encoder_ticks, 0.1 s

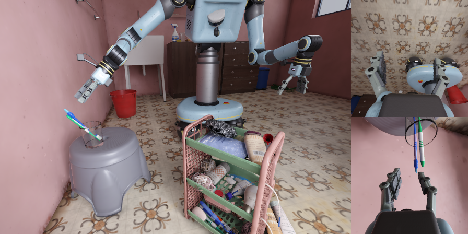R joints 8 54 83 7 -61 -95, 453 -728 454, 26 -68 -69, 94 32 4, 43. L joints 31 0 92 0 -115 0, 481 241 411, -18 0 -98, 0 -100 0, 104. Torso joints 115. Camera 1143 -490 599, -92 19 -35, 22 98 -3
2139,2663,2996,2133,1355,969,43,2406,2049,3096,2050,737,2048,104,115

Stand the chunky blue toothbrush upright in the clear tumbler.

2072,2754,3099,2195,1297,1040,43,2406,2049,3096,2050,737,2048,104,115
